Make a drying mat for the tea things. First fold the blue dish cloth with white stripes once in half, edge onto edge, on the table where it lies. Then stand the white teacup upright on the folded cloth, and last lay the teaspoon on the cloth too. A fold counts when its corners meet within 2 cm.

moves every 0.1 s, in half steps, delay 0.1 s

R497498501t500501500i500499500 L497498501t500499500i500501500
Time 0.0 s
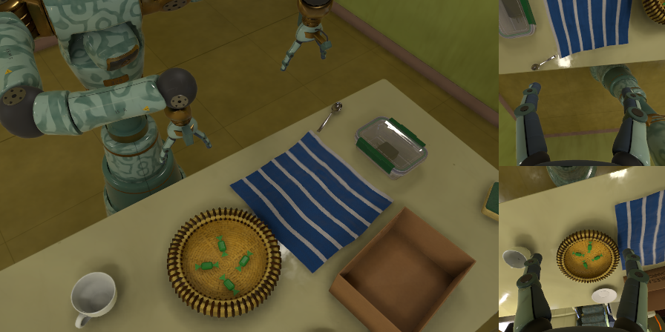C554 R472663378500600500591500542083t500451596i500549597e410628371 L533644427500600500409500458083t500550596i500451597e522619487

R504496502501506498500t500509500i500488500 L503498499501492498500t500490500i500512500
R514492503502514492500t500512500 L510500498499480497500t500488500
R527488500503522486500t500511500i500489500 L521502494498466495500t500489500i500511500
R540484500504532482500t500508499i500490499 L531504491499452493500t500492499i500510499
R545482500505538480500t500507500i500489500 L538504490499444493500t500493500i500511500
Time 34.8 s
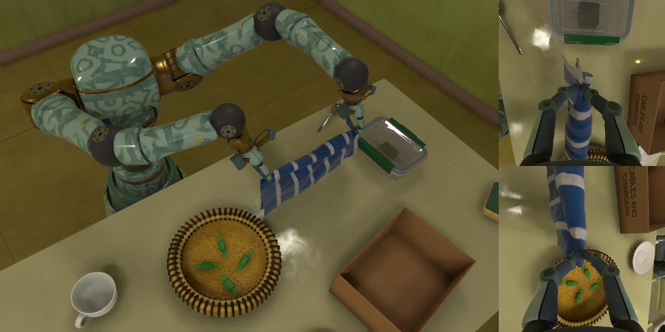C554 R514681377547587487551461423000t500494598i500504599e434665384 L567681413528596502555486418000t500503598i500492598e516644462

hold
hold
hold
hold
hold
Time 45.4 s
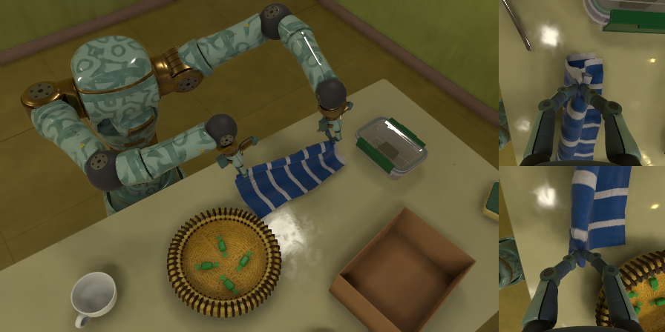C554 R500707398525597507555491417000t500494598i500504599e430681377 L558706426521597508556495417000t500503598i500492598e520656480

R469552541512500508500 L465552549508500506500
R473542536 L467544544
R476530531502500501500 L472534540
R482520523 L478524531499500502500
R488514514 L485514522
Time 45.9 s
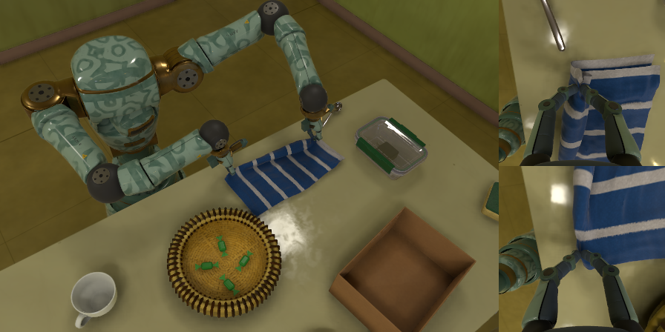C554 R493719408520597513556500417000t500494598i500504599e428688376 L550719438518598512556500417000t500503598i500492598e517657489

R492506507 L492506512
hold
R497498501
hold
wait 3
R500498500 L498498499
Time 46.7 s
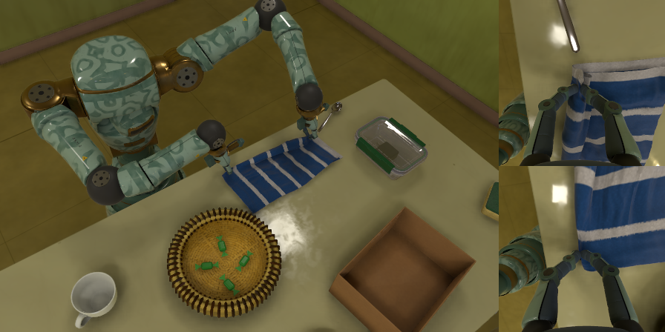C554 R492720409520597513556500417000t500494598i500504599e428689375 L549720439517598511556500417000t500503598i500492598e517656489

hold
L499498502
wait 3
Lt500482489
Lt500490493i500519489
L496498503t500504498i500503497
Lt500514499i500491499
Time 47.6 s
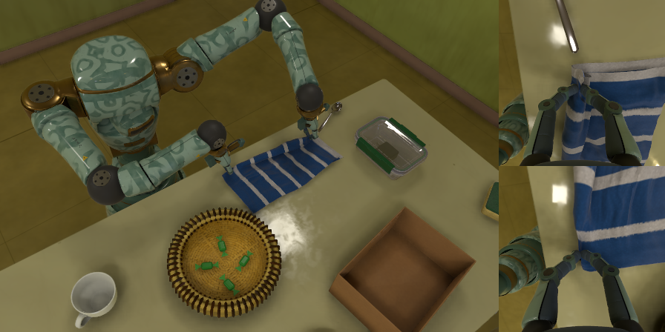C554 R492720409520597513556500417000t500494598i500504599e428689376 L549720439517598511556500417000t500504597i500493597e517656489

Lt500515499i500488499
Lt500513500i500487500
Lt500506500i500493500
Lt500501500i500498500
hold
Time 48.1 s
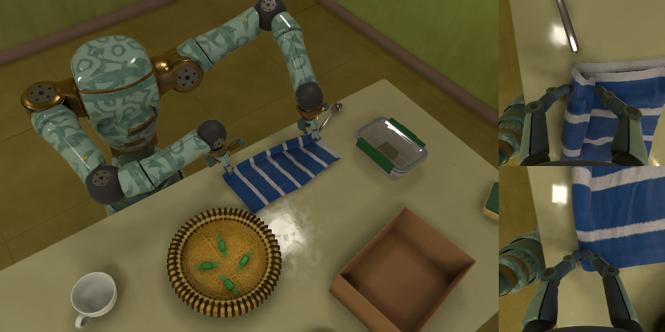C554 R492720409520597513556500417000t500494598i500504599e428689376 L549720439517598511556500417027t500519596i500482597e517656489

L496496505
L492496507
L492494507
L492492507
L492488507
L494484508
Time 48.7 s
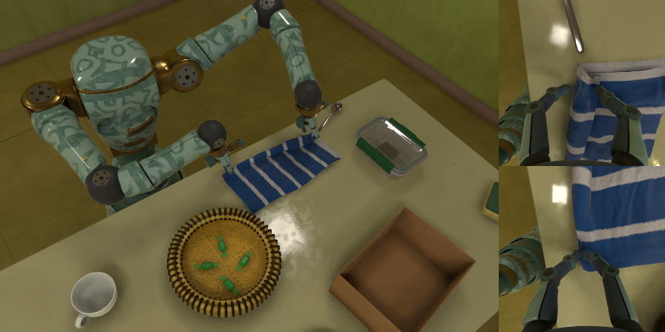C554 R492720409520597513556500417000t500494598i500504599e428689376 L548719441517598511556500417026t500519596i500482597e515654490

L495478506
L496474503
L497476501
L497482501
hold
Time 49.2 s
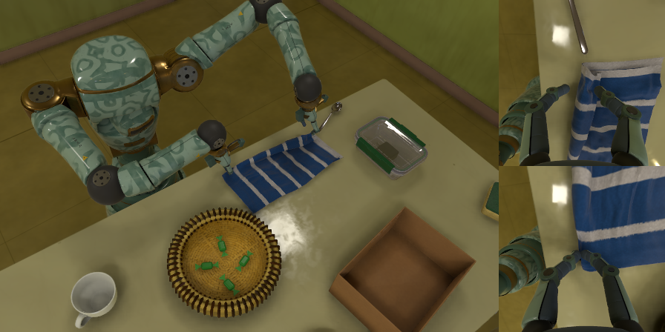C554 R492720409520597513556500417000t500494598i500504599e428689376 L547714442517598511556500417026t500519596i500482597e513652491

hold
hold
L493500492511500505500t500505500i500495500
L486502482521500512500
L485506475524500519500
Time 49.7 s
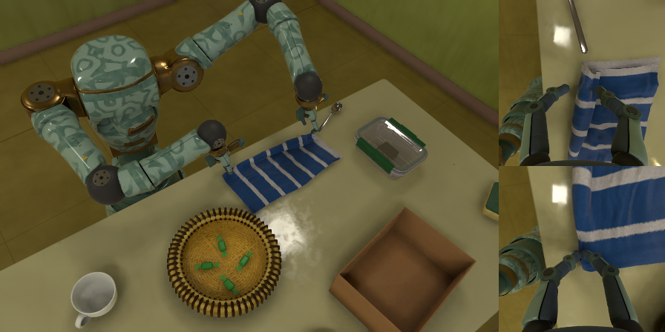C554 R492720409520597513556500417000t500494598i500504599e428689376 L546713440514598517556506417030t500521596i500480597e516654487

L485508475528500520500
L486512480527500518500
L486514484520500514500
L488518492512500508500
L490520502
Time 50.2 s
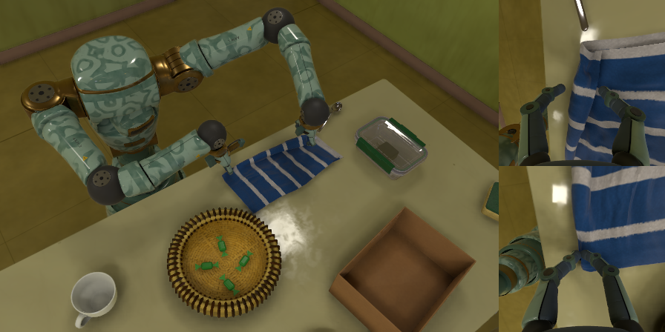C554 R492720409520597513556500417000t500494598i500504599e428689376 L543717435499592539553533422035t500523596i500477597e522657474

L488512514
L484502523
L481496526
L478494527
L477494529
